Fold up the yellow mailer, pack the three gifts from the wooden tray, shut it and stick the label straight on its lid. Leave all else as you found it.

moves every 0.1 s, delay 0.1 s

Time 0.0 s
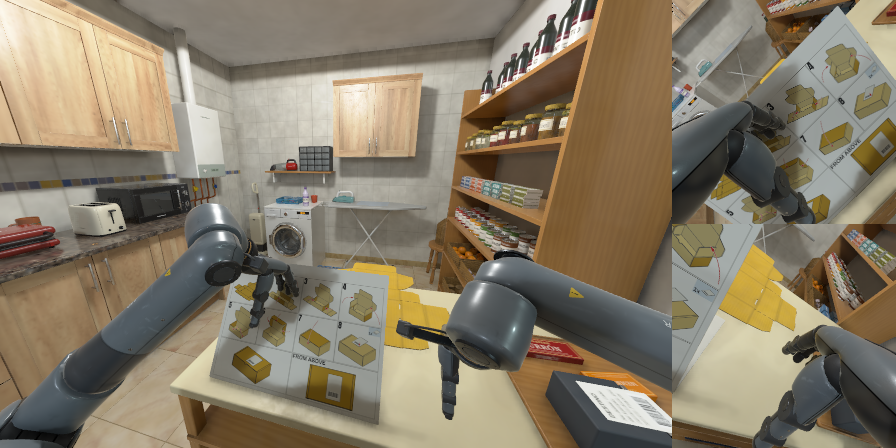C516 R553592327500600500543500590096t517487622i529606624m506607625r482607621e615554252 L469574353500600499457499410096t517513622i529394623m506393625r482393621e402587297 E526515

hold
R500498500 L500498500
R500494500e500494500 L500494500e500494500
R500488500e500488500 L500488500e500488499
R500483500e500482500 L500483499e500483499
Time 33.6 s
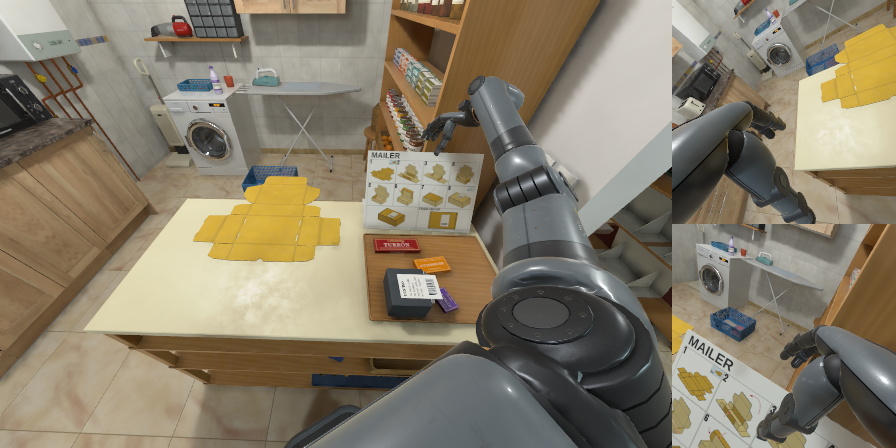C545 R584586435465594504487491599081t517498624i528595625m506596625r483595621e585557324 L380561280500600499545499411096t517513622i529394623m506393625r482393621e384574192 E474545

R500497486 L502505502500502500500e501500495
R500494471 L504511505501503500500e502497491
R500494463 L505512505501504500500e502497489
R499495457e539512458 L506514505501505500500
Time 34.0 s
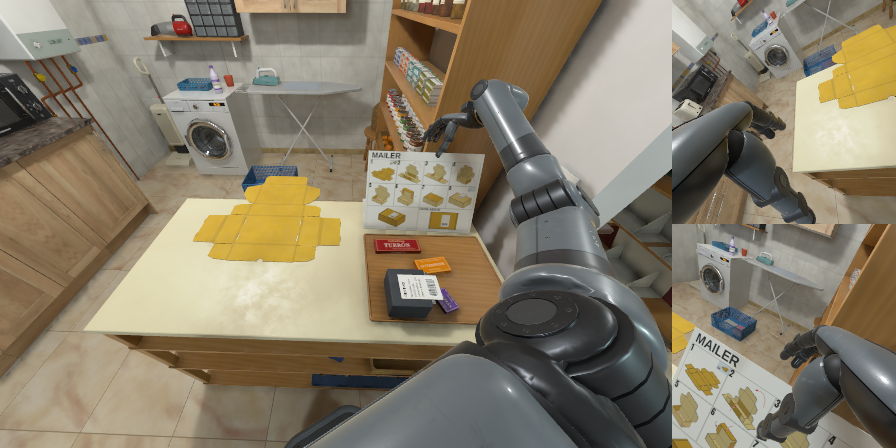C545 R584586429465594504488491599081t517498624i528595625m506596625r483595621e595561316 L381564281501600500543500410096t517513622i529394623m506393625r482393621e385574189 E474545

R498497453e535512456 L505517508501505500500
R497500451499499500500e529514455 L505519509501505500500
R497502450e524514455 L505519510501505501500
R497505449 L506519509501506501500
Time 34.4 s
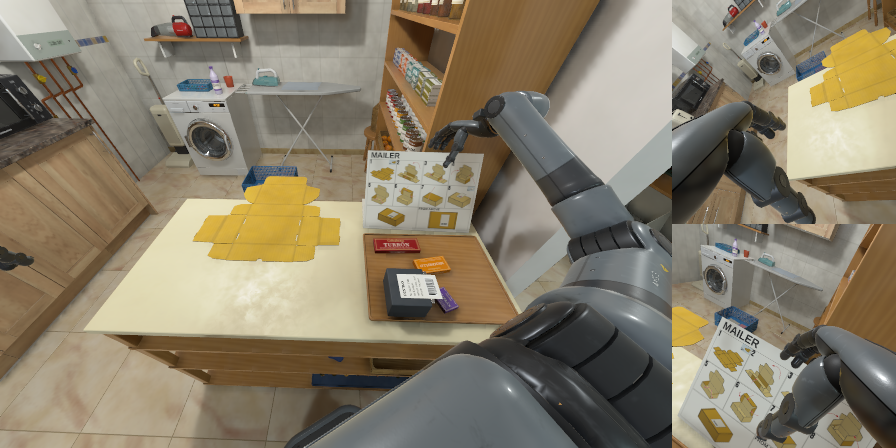C545 R584584410465594505488491599081t517498624i528595625m506596625r483595621e610567298 L383571285501600501536501407096t517513622i529394623m506393625r482393621e386575188 E474545

R497505450499498500500 L507519508502506500500
R489507456500496499500 L506519509502505500500e506514502
R478510465501493498500 L505519509501505500500e505514503
R466513475501490497500 L505519510501506500500
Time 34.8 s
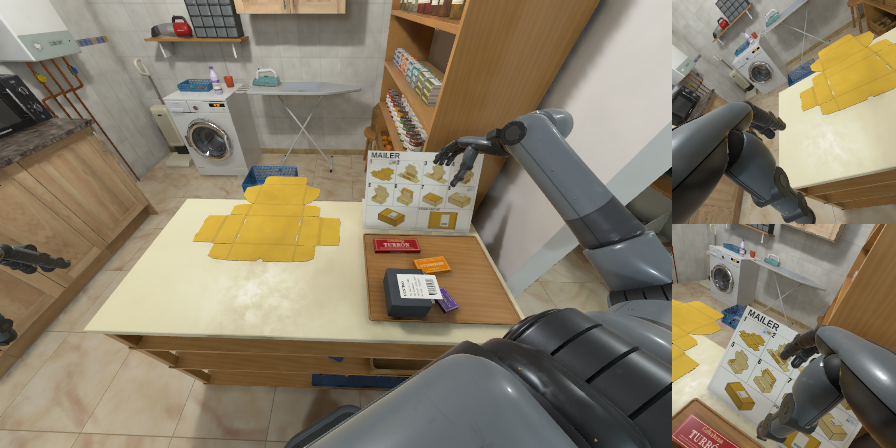C545 R581586389466594505485490598081t517498624i528595625m506596625r483595621e616575280 L386579289500600503528503404096t517513622i529394623m506393625r482393621e388580188 E474545

R458515482501487496500 L505520510501506500500
R454516485502486495500 L506519510501506500500
R453515486503486495500e500498502 L506518510501505501500
R453515486503486495500 L506518509502505501500
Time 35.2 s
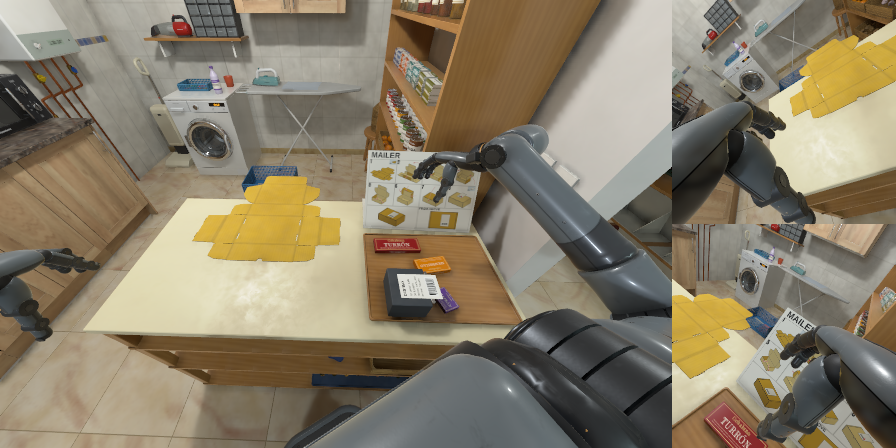C545 R564592379472596502467489594081t517498624i528595625m506596625r483595621e616578276 L389588293500600504519504402096t517513622i529394623m506393625r482393621e390583188 E474545

R452516485503485495500 L506519509502506500500
R453515486503485495500 L506519509501506500500
R453515486503486495500 L506519509501505500500
R453515486503486495500 L506519509501505500500
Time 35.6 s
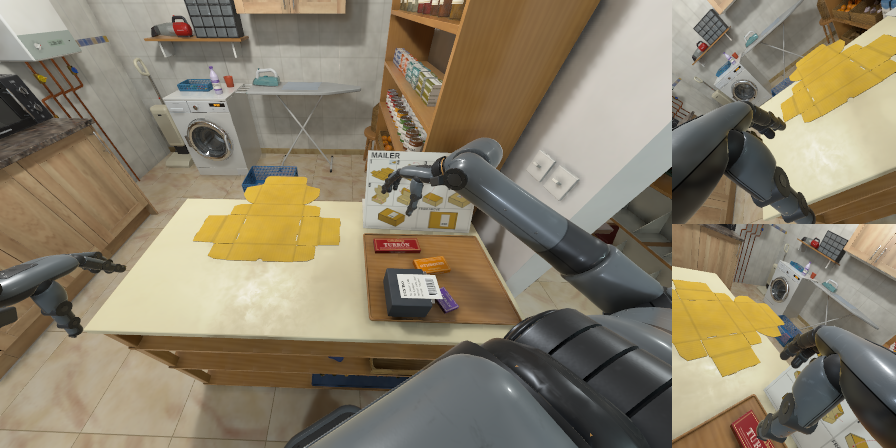C545 R544599373479598501446488583081t517498624i528595625m506596625r483595621e616577280 L391596297500600506510506401096t517513622i529394623m506393625r482393621e391586188 E474545

R453515486503486496500 L506519509501506500500
R452515486503486496500 L506518509501506500500
R453515486504486495500 L506518509501506500500
R453515485504486495500 L506519510502505500500
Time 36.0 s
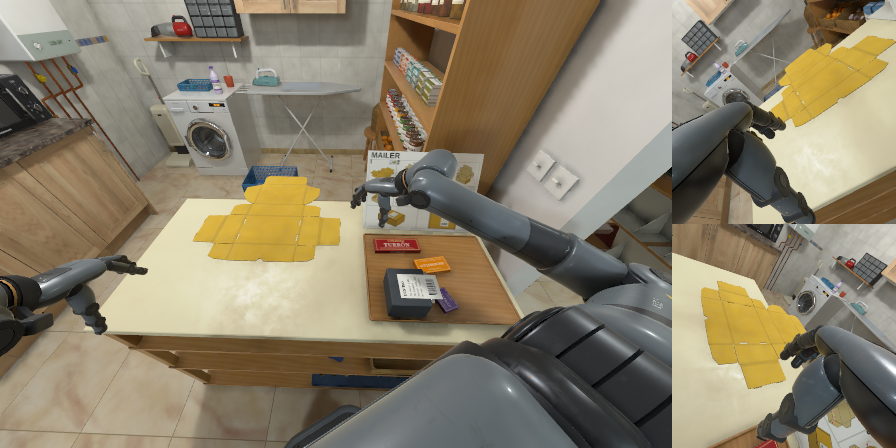C545 R523606366487599502429489569081t517498624i528595625m506596625r483595621e612575289 L394605301500600507502507400096t517513622i529394623m506393625r482393621e392589190 E474545

R455514486503487496500 L505518509502505500500
R471509491502492498500 L503511505
R490503497 L501504501500501500500
hold
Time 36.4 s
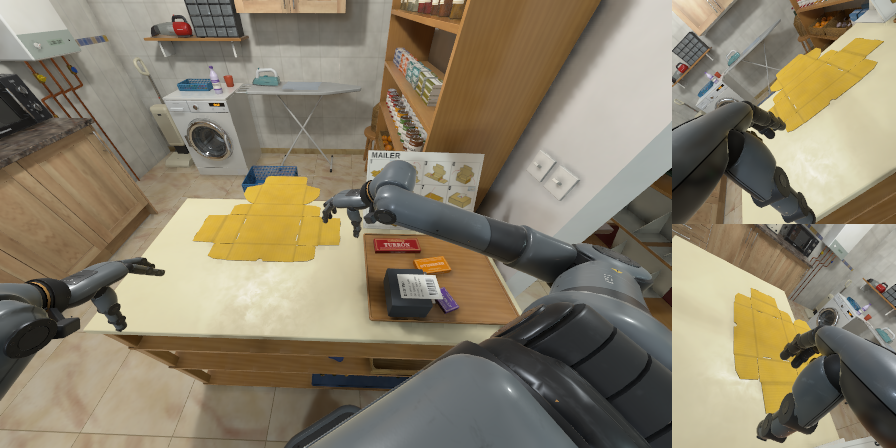C545 R506612360493600505417492555081t517498624i528595625m506596625r483595621e606577298 L396612305501600509495509401096t517513622i529394623m506393625r482393621e393591191 E474545

hold
L501499500
hold
R499500501
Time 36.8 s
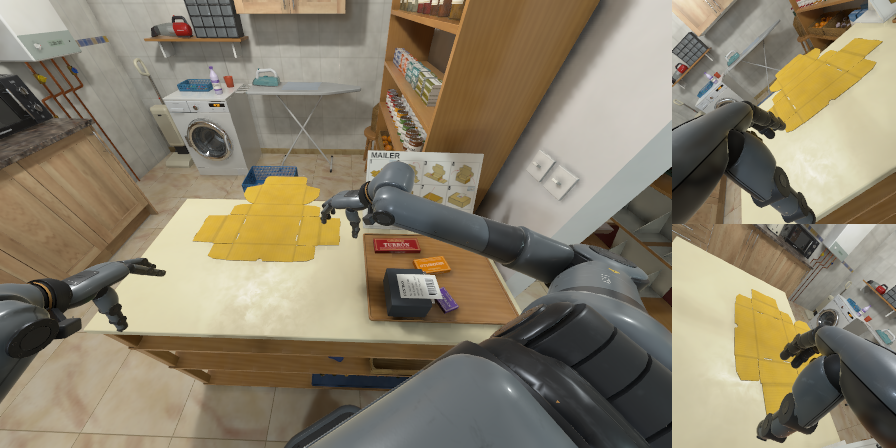C545 R505612360492600505417491555081t517498624i528595625m506596625r483595621e605577299 L396612305501600509495509401096t517513622i529394623m506393625r482393621e393591191 E474545

R500500501
hold
hold
hold
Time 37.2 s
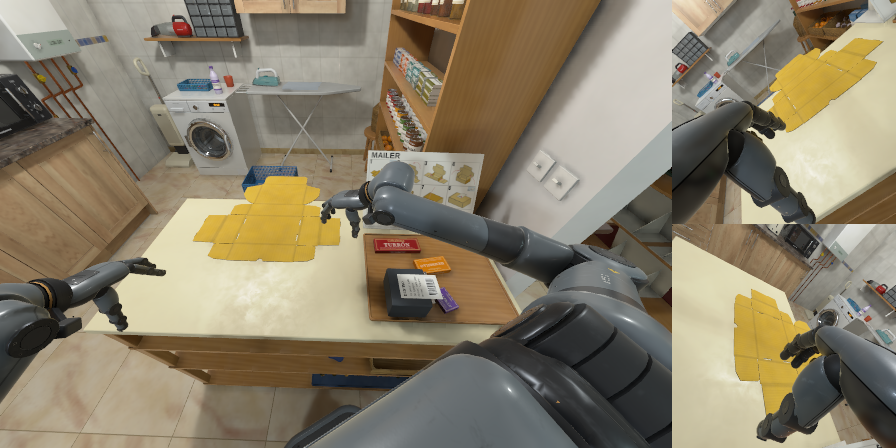C545 R505612361492600505417491555081t517498624i528595625m506596625r483595621e605577299 L396612305501600509495509401096t517513622i529394623m506393625r482393621e393591191 E474545

hold
Lt504498501i500498499
Lt530479502i501494497m500493499r500498499
Lt555450491i502477487m500482496r499488495
Lt554423471i503469480m500467487r498481491
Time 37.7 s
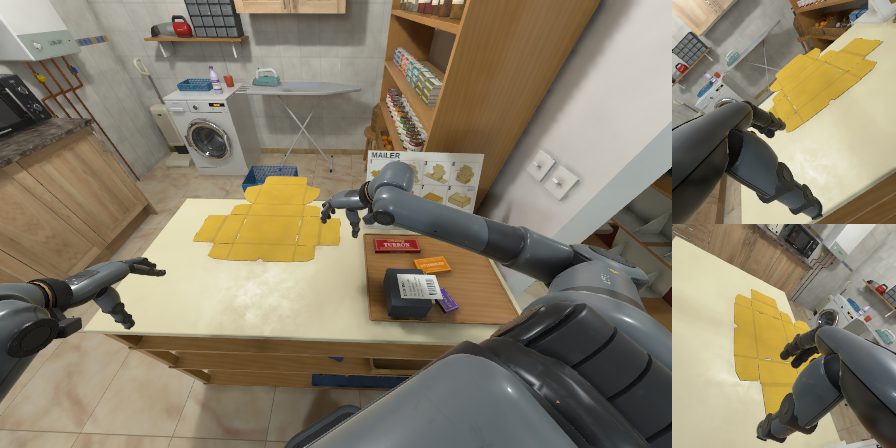C545 R505612361492600505417491555081t517498624i528595625m506596625r483595621e605577299 L396612305501600509495509401094t537501625i529392623m506389624r482392620e393591191 E474545

Lt520413455i503471478m500469484r497469480
Lt486431461m500479487r498480486
Li501494494m500487489
Li500500499m500493493r499493493
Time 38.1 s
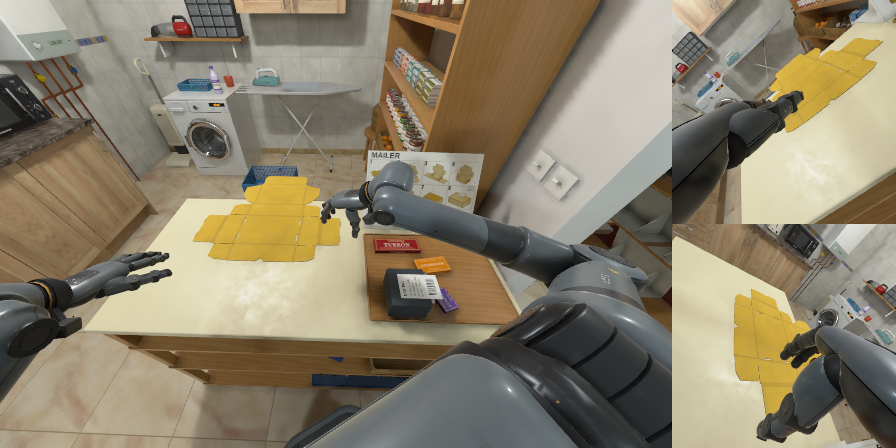C545 R505612361492600505417491555081t517498624i528595625m506596625r483595621e605577299 L396612305501600509495509401032t570405578i533361601m506353608r479362603e393591191 E474545

Lt492495498i500500499m500496495r499495495
Rt503502501i500502500 Lt499499499i500498497m500498498r500496496
Rt529519501i501510497m500508500r500503500 Li500496496
Rt553545489i503530487m500520499r499512498
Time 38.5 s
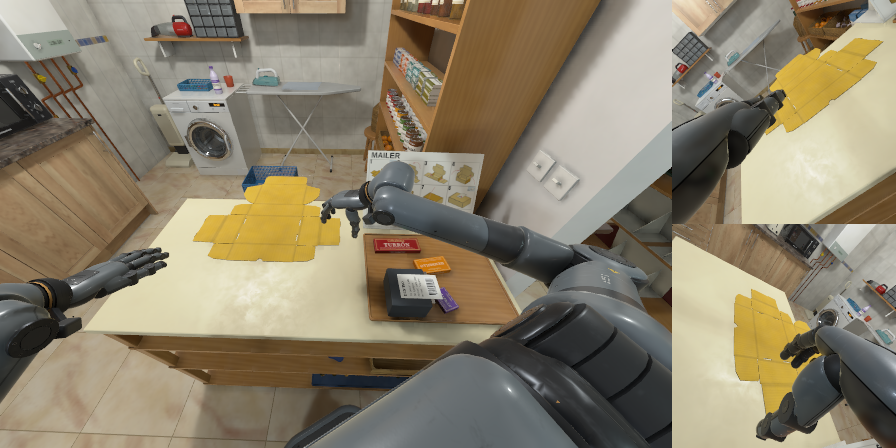C545 R505612361492600505417491555081t520499624i528597625m506596625r483595621e605577299 L396612305501600509495509401028t560397574i533359599m506347601r478356597e393591191 E474545

Rt552569470i504540476m500542488r497530491 Lt499499500
Rt521578455i503530480m500542482r496537484 Lt498499500
Rt490562461m500529483r497529484 Lt499500500
Rt481534479i501508492 Lt497499500
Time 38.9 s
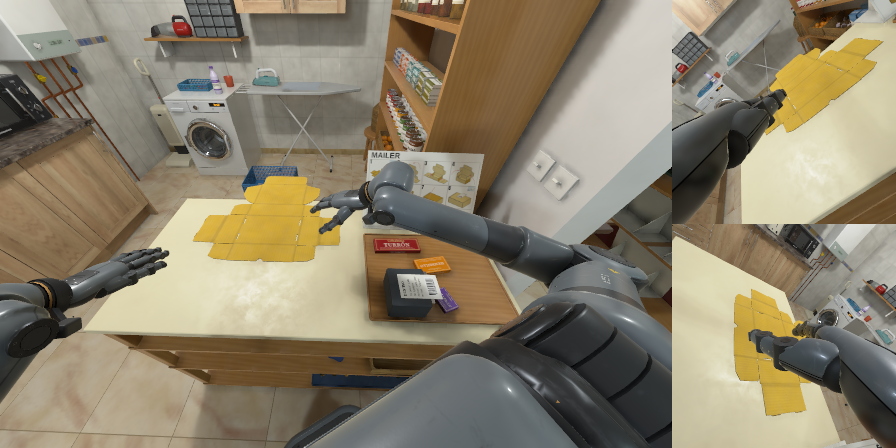C545 R505612361492600505417491555044t579579588i533637603m506642612r480631609e605577299 L396612305501600509495509401029t560397574i533357597m506347601r478356597e393591191 E474545

Rt488512493m500507494r499509491 Lt499500500
Rt495504498m500505495r499506493
Rt495504498 B497500500
Rt495503499 B487500500
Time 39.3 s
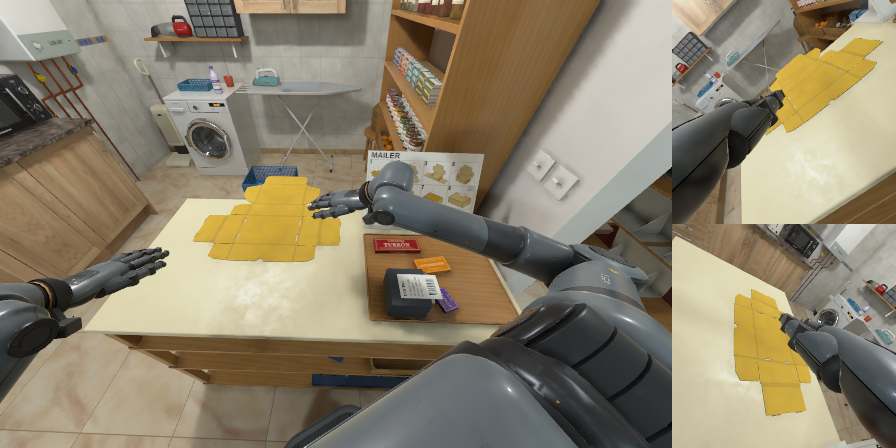C545 R505612361492600505417491555030t562601575i533643597m506652603r478643598e605577299 L396612305501600509495509401028t558397574i533357597m506347601r478356597e393591191 E474545

R500499499m500501499r500501500 B477500500
Rt499500500 B475500500
B485500500
B496500503
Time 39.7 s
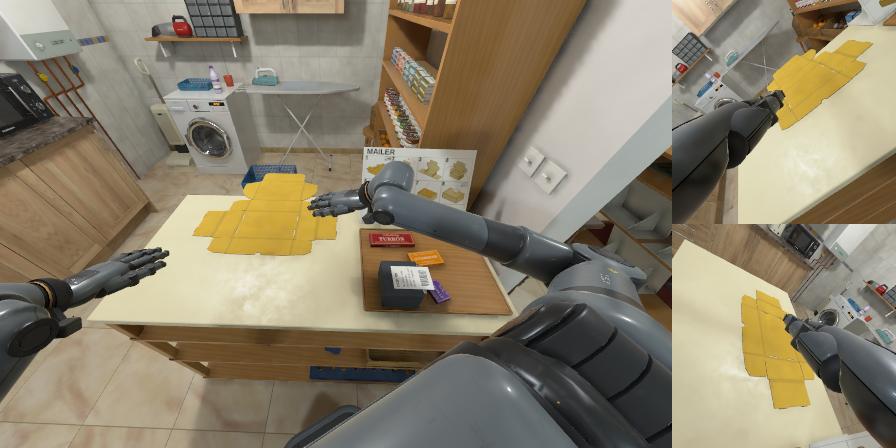C545 R505612361492600505417491555028t558603574i533643596m506653601r478645597e604577301 L396611305501600509495509401029t558397574i533357597m506347601r478356597e392591193 E474545

B501500511
B501500521
Rt499500500 L498501500 B500500531
R500497495 B500500539
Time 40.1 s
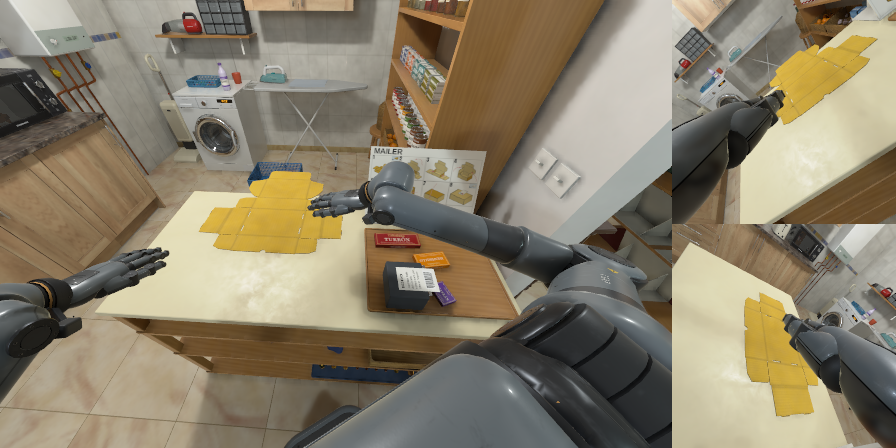C546 R505613360492600504417491555029t558603574i533643596m506653601r478644597e607577296 L396612304501600508495508400029t558397574i533357597m506347601r478356597e393591190 E474545

B500500546
R499500500500499500500 B500500554
Rt500501500 B500500560
L499501501 B500500565
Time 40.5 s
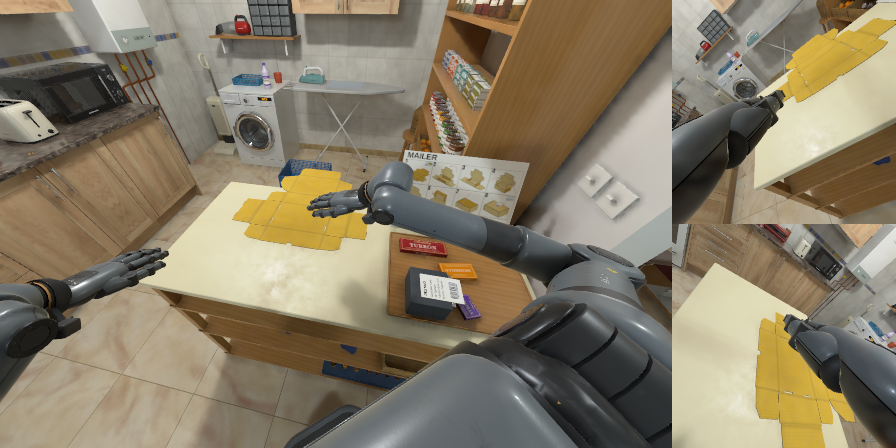C545 R505612361492600505416491554028t558603574i533643596m506653601r478644597e607578297 L396612305501600509495509401029t558397574i533357597m506347601r478356597e392591194 E474545

B500500570
B500500575
R499499498t501500500 B500500579
B500500581
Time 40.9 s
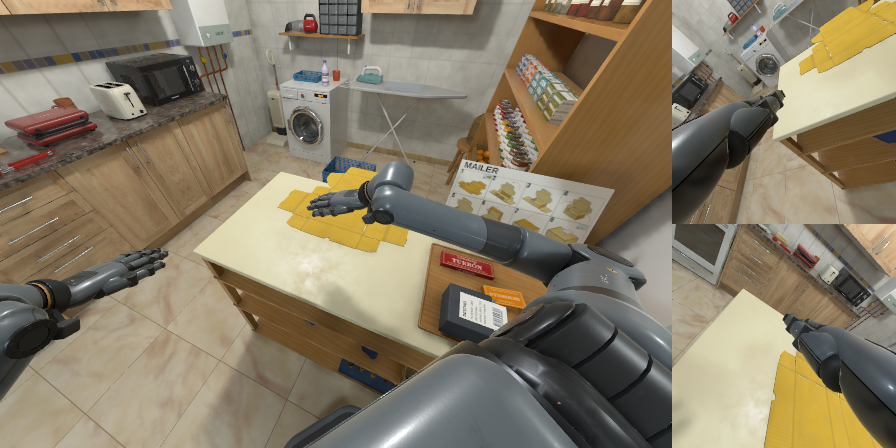C545 R505612361492600505416491554028t558603574i533643596m506653601r478644597e607577296 L396612305501600509495509401029t558397574i533357597m506347601r478356597e392591194 E474545

Rt499500500 B500500582
Rt497501500 B500500581
B500500580
Rt499500500 B500500578
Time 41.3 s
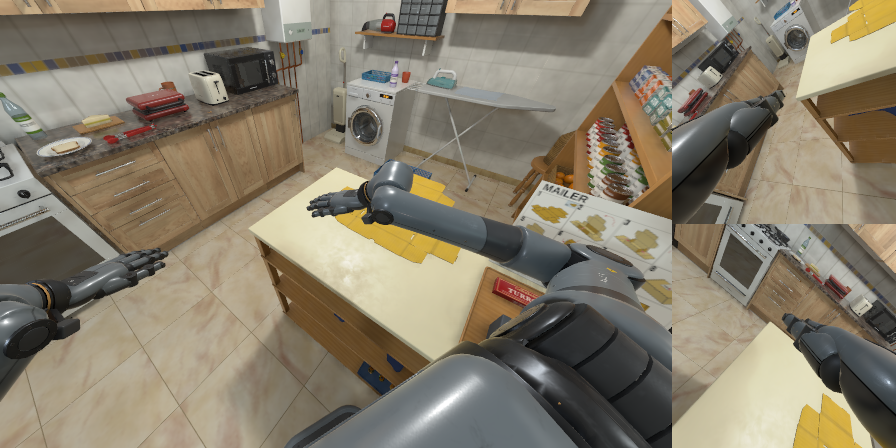C545 R505612361492600504416491554028t558603574i533643596m506653601r478644597e607577296 L396612305501600509495509401029t558397574i533357597m506347601r478356597e393591194 E474545

L500499499 B500500576
B500500571
B500500566
B500500560
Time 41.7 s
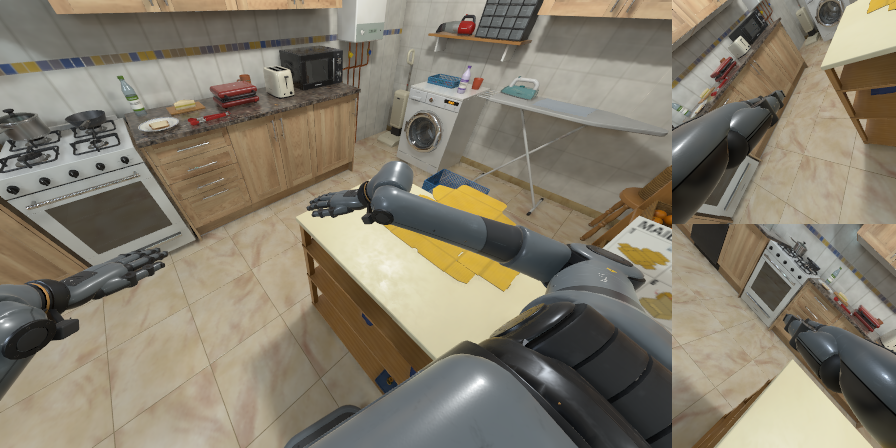C545 R505612361492600505416491554028t558603574i533643596m506653601r478644597e607578297 L396612304501600509495509401029t558397574i533357597m506347601r478356597e393591193 E474545

R501500500 L501500500 B500500553
B500500545
L501500501 B500500537
R502500500 B500500529
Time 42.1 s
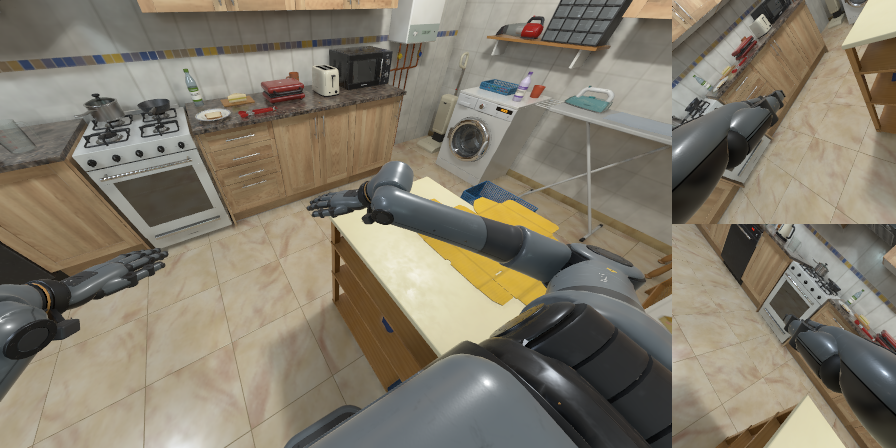C545 R505612361492600505416491554028t558603574i533643596m506653601r478644597e606578298 L396612305501600509495509401029t558397574i533357597m506347601r478356597e393591192 E474545

B500500521
B500500512
R501500500500501500500 L501500501 B502500504
B509500499
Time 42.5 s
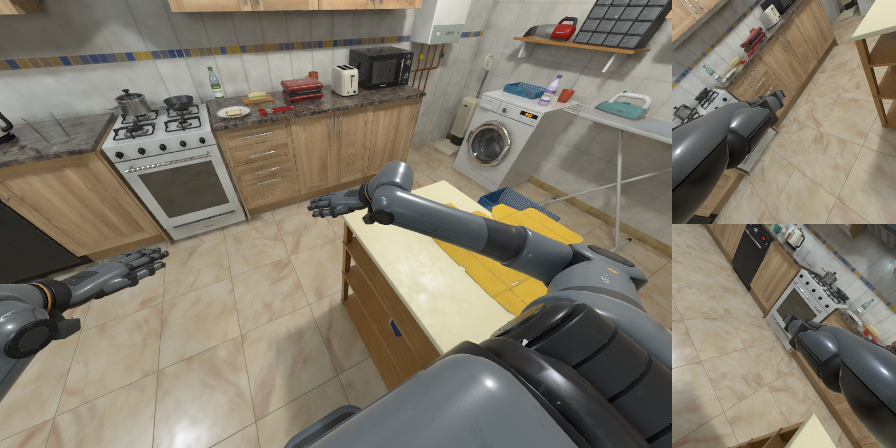C545 R505612361492600505417491554028t558603574i533643596m506653601r478644597e605577299 L396612305501600509495509401029t558397574i533357597m506347601r478356597e393591191 E474545

B519500499
L499501503 B530500499
R498502504 B541500499
B549500499
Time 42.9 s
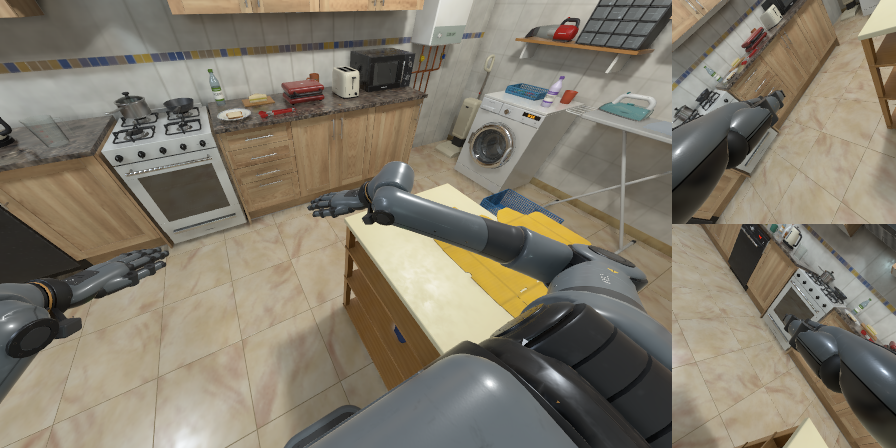C545 R505612361492600505417491555028t558603574i533643596m506653601r478644597e606578298 L396611305500600509495509401029t558397574i533357597m506347601r478356597e394591190 E474545

B556500500
B561500500
B564500499
B565500499
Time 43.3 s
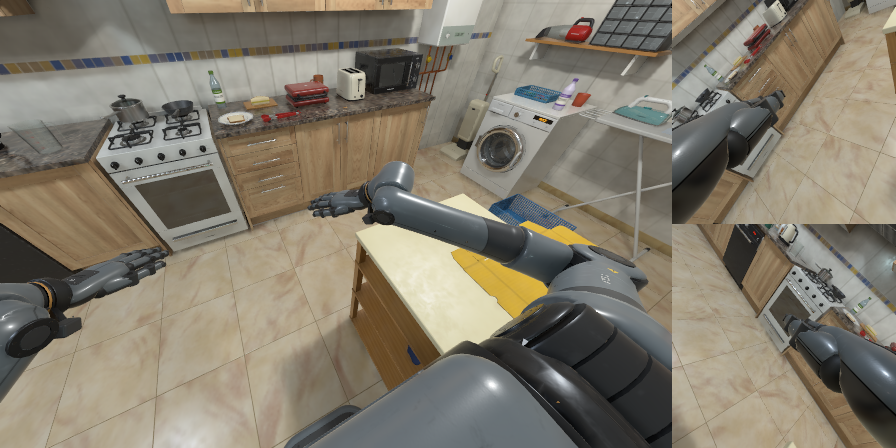C545 R505612361492600505417491555028t558603574i533643596m506653601r478644597e607577296 L396612305501600509495509401029t558397574i533357597m506347601r478356597e395591188 E474545

B563500499
B560500500
B555500500
B548500500
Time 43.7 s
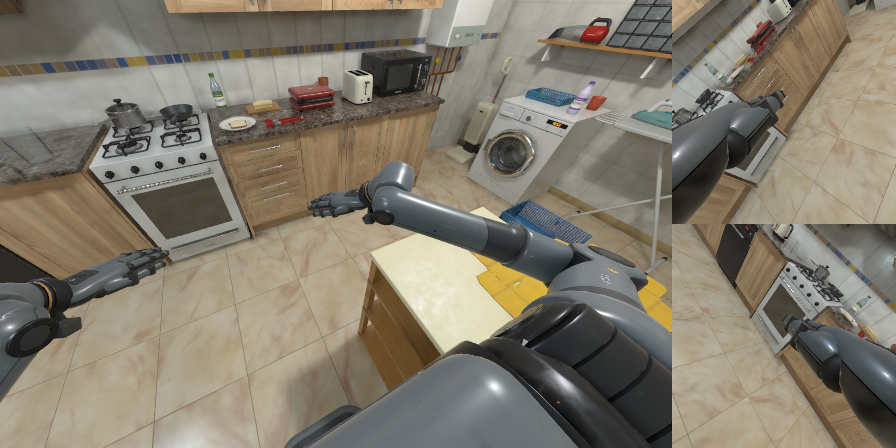C545 R505612361493600505417491555028t558603574i533643596m506653601r478644597e607577296 L396612305501600509495509401029t558397574i533357597m506347601r478356597e395591188 E474545

B538500499
B528500500
B518500500
hold
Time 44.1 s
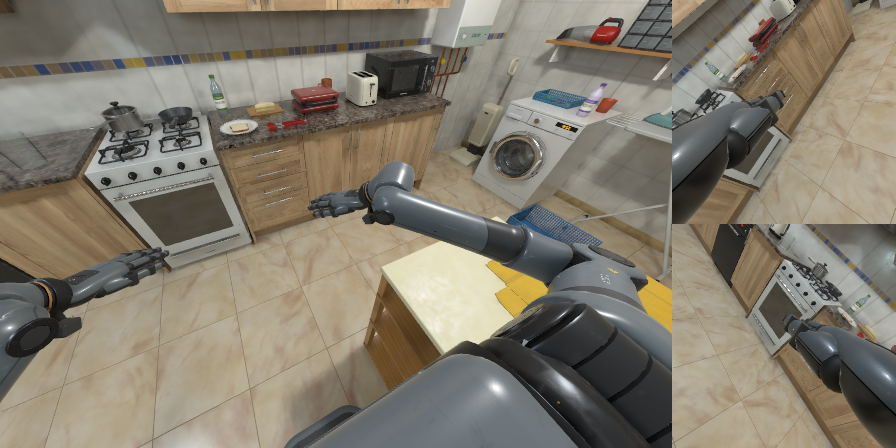C545 R506612360493600504417491555028t558603574i533643596m506653601r478644597e606577297 L396612305501600508495508400029t558397574i533357597m506347601r478356597e394591189 E474545

B500500496
B499500490
B500500482
B500500474
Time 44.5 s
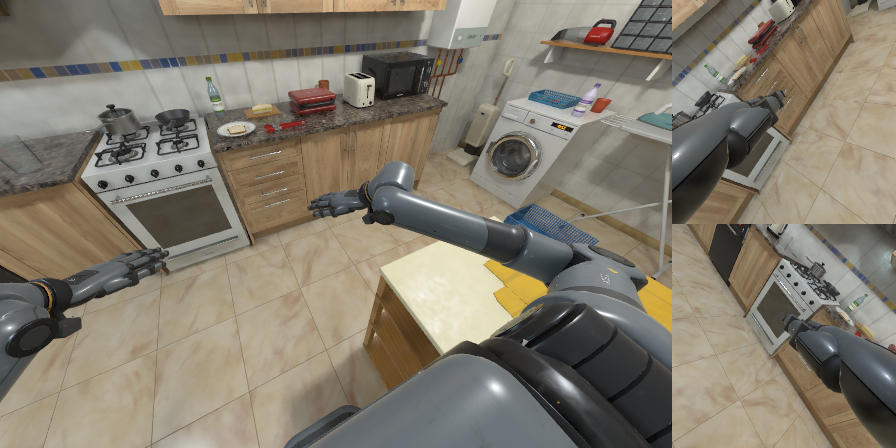C545 R505612361492600505417491555028t558603574i533643596m506653601r478644597e605577300 L396612305501600509495509401029t558397574i533357597m506347601r478356597e393591191 E474545

B500500468
R501500500 L501500501 B500500462
R502499499 B500500457
B500500451
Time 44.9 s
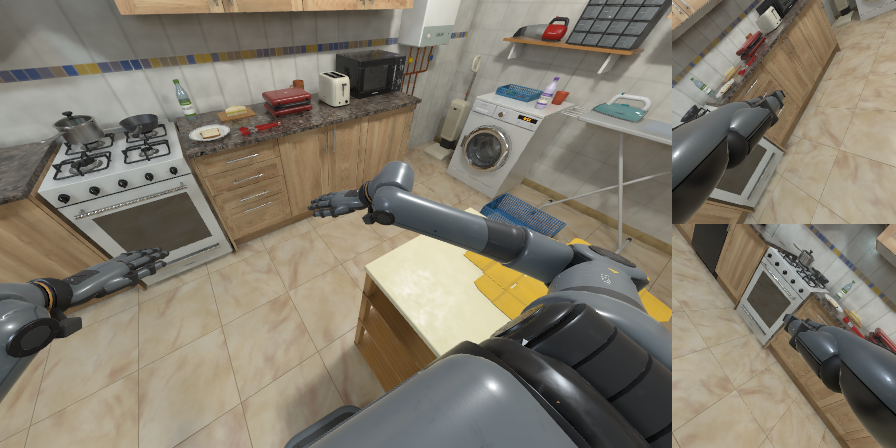C545 R506612361493600505417491555028t558603574i533643596m506653601r478644597e604577300 L396612305501600509495509401029t558397574i533357597m506347601r478356597e394591189 E474545

L501500500 B500500446
B500500441
B500500437
R501500500 B500500432
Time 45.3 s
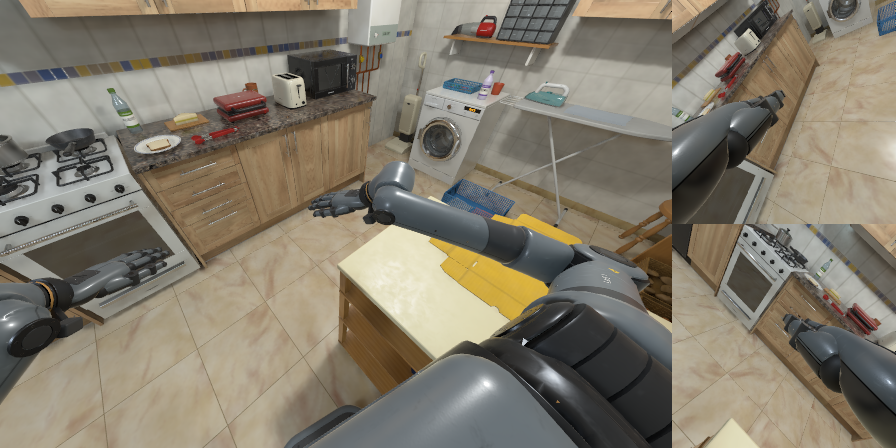C545 R506612361493600505417491555028t558603574i533643596m506653601r478644597e604577301 L397612305501600509495509401029t558397574i533357597m506347601r478356597e394591188 E474545

L501499500 B500500427
B500500424
B500500421
B500500419
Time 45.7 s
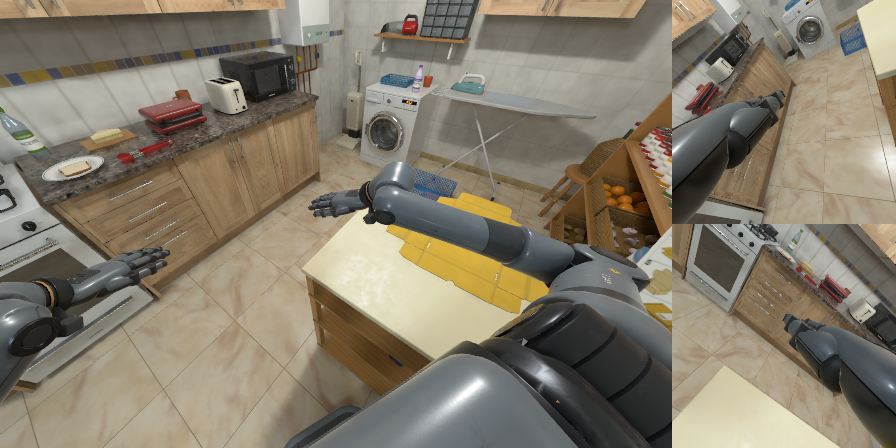C545 R506612361492600505417491555028t558603574i533643596m506653601r478644597e603577301 L397612305501600509495509401029t558397574i533357597m506347601r478356597e394591188 E474545

B500500418
B500500416
B500500415
B500500415
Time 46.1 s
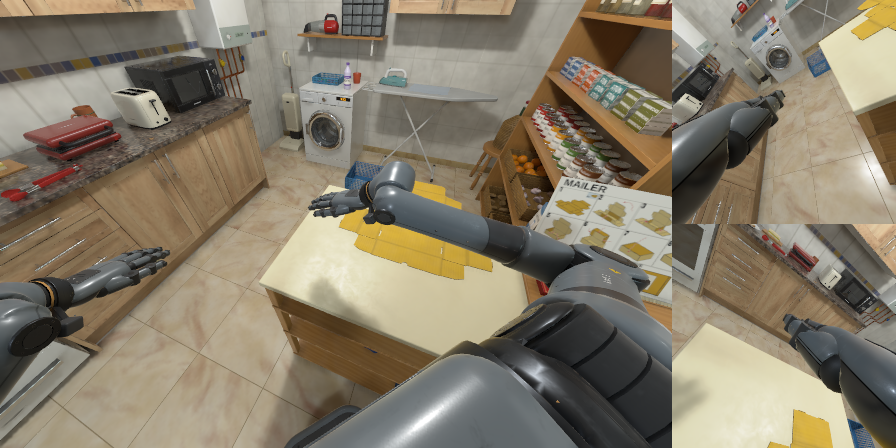C545 R506612361492600505417491555028t558603574i533643596m506653601r478644597e603577302 L397612305501600509495509401029t558397574i533357597m506347601r478356597e394591188 E474545

B500500416
L500500500 B500500418
B500500419
B500500421
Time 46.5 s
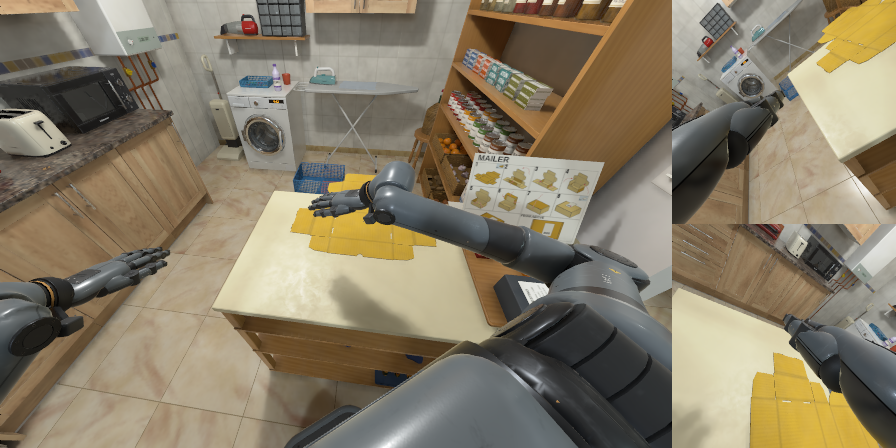C545 R506612361492600505417491555028t558603574i533643596m506653601r478644597e603577301 L397612305501600509495509401029t558397574i533357597m506347601r478356597e394591188 E474545

B500500424
B500500428
B500500432
B500500436
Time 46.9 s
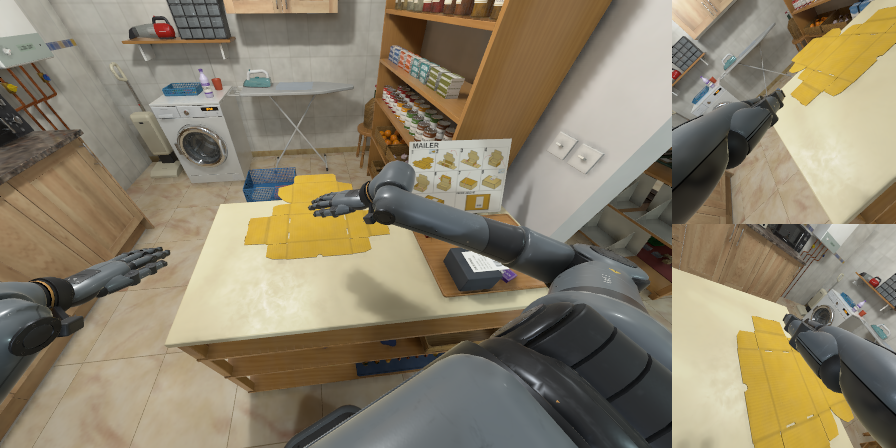C545 R506612361492600505417491555028t558603574i533643596m506653601r478644597e603577301 L397612305501600509495509401029t558397574i533357597m506347601r478356597e394591188 E474545

B500500441
B500500446
L500500499 B500500452
B500500458
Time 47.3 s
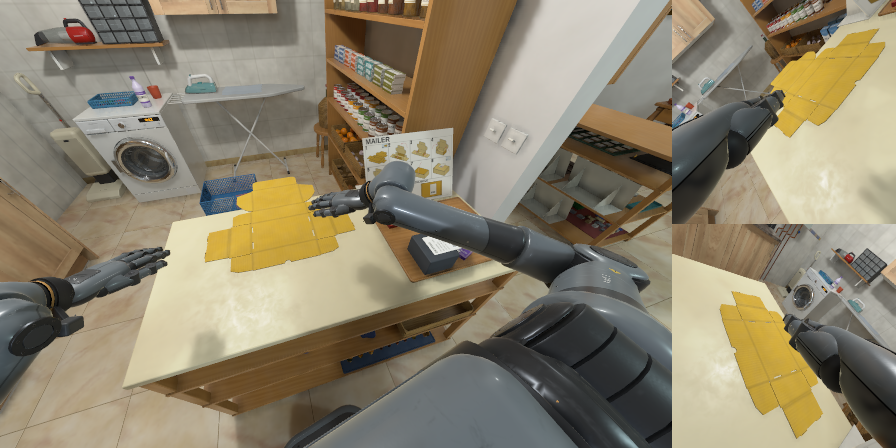C545 R506612361492600505417491555028t558603574i533643596m506653601r478644597e604577300 L397612305501600509495509401029t558397574i533357597m506347601r478356597e393591189 E474545

R499500499 L499500499 B500500463
B500500470
L499500499 B500500477
R499499500 B500500483
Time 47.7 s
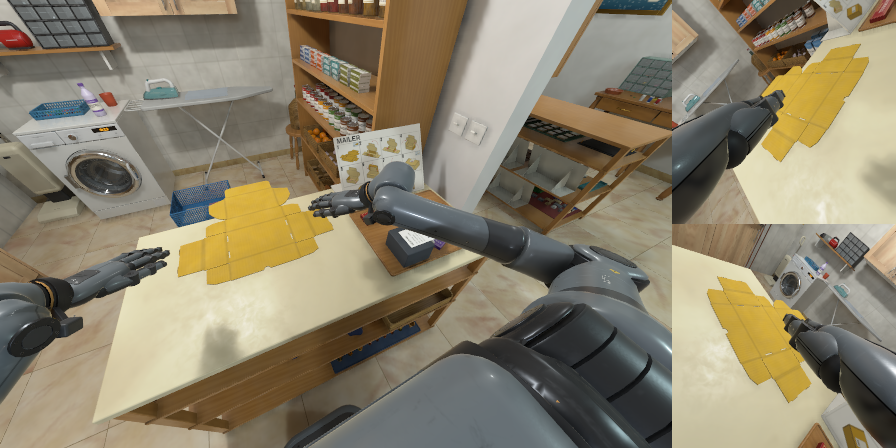C545 R506612361492600505417491555028t558603574i533643596m506653601r478644597e605577299 L396612305501600509495509401029t558397574i533357597m506347601r478356597e393591190 E474545

L499500499 B500500490
R499500500 B502500496
B511500500
B524500501
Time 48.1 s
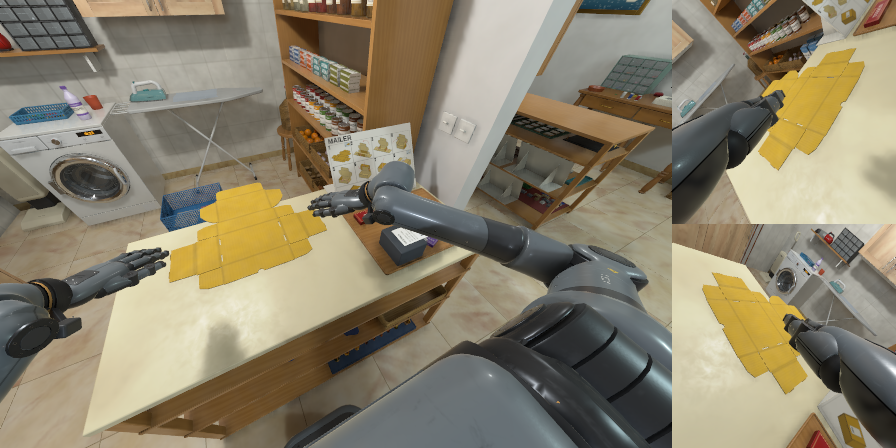C545 R505612361492600505417491555028t558603574i533643596m506653601r478644597e605577299 L396612305501600509495509401029t558397574i533357597m506347601r478356597e393591191 E474545

B533500501
B531500500
B519500500
hold
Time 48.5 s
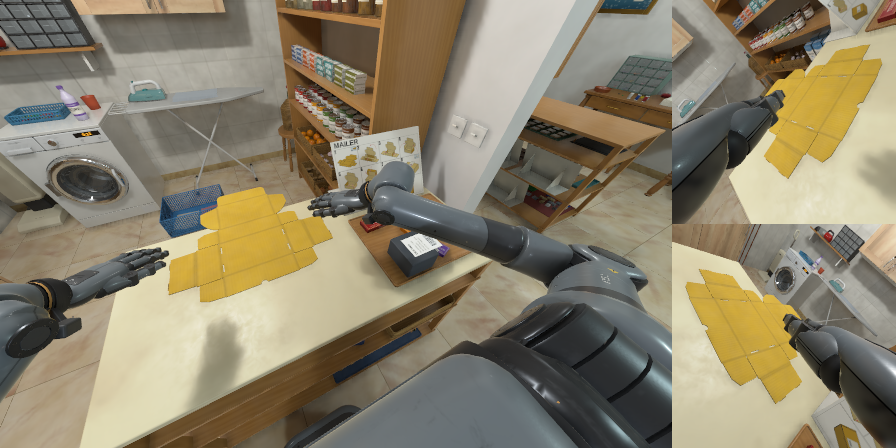C546 R506613360493600504417492555028t558603574i533643596m506653601r478644597e607577296 L397613304501600508495508400029t558397574i533357597m506347601r478356597e395591188 E474545

hold
hold
hold
hold
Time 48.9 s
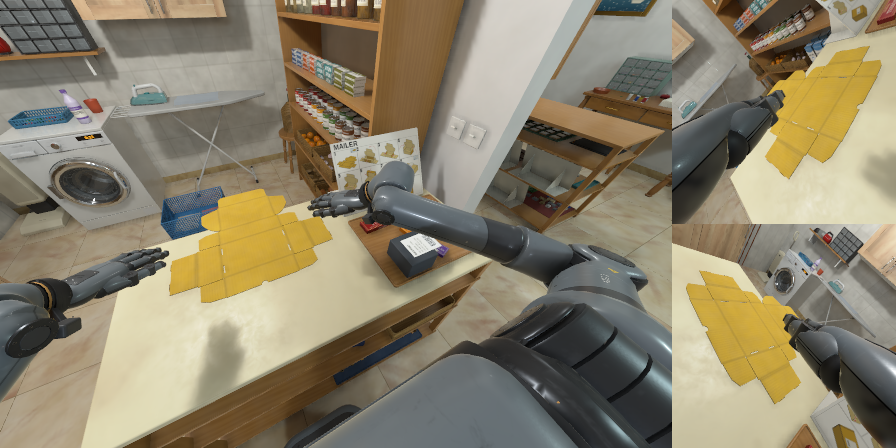C545 R505611361492600505417491555028t558603574i533643596m506653601r478644597e604578301 L396611306500600509495509401029t558397574i533357597m506347601r478356597e392591193 E474545

hold
hold
hold
hold
